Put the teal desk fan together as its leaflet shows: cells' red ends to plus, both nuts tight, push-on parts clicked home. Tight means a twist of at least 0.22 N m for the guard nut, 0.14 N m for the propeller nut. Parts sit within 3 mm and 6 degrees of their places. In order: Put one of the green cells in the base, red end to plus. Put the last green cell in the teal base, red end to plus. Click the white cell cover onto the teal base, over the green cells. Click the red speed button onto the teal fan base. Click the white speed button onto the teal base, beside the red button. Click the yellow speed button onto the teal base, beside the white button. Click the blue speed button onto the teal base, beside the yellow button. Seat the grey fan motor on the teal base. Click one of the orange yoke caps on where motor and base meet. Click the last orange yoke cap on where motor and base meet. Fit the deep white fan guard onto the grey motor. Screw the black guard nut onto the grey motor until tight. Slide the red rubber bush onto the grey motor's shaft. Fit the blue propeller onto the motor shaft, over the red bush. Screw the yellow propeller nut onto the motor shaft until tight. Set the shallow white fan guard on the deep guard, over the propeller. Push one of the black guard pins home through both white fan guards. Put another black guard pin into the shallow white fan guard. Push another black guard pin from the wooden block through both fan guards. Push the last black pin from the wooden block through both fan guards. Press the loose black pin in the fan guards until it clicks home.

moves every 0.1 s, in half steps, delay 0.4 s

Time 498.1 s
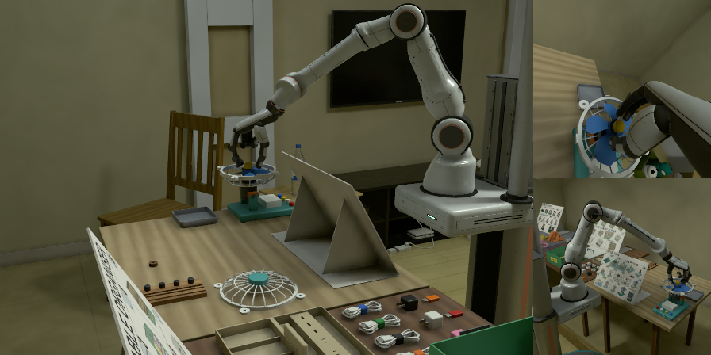C515 R485610713496600502405496530048t522532677i533601678m509601678r486557594l470555585e606496676

R500498502498462500500
R500498502498456500500
R502498502498448500500
R502498502498434500500
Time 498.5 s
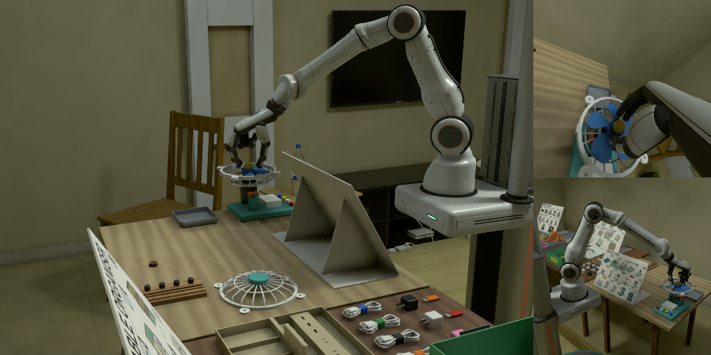C515 R485610713496600501401496510048t522532677i533601678m509601678r486557594l470555585e605497679

R502498502498422500500
R502500502496416500500
R502500502496414498500
R502500502498416496500
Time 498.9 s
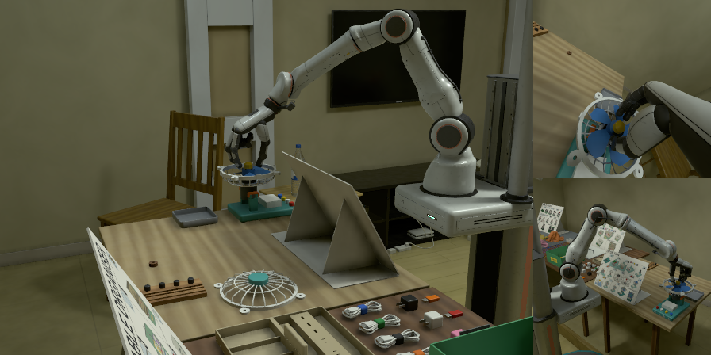C515 R485610713496600500403496476048t522532677i533601678m509601678r486557594l470555585e601500684

R502500502498422496500
R502502500498428496500
R502502500498436496500
R502500500498450494500
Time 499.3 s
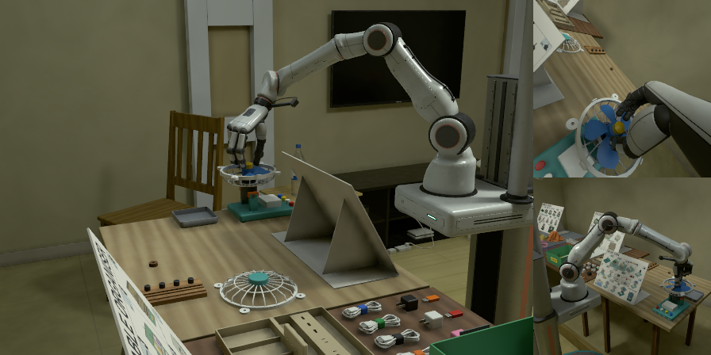C515 R484610714496600498441496419048t522532677i533601678m509601678r486557594l470555585e585515696

R504500498500472494500
hold
R504498498
hold
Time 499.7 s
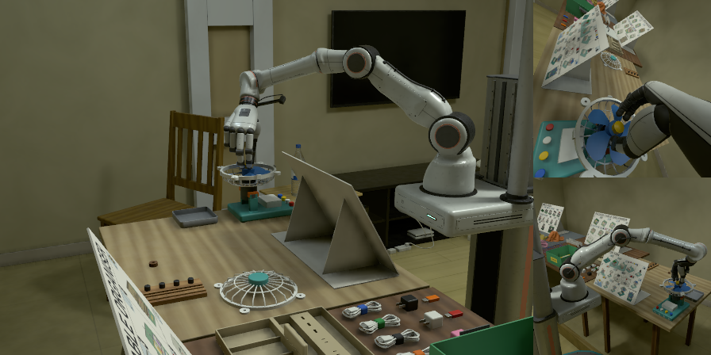C515 R484610714497600496484495401048t522532677i533601678m509601678r486557594l470555585e576528700

hold
Rt500506500i500493500m500494500
Rt500511500i500488500m500488500
Rt499512500i500487500m500488500
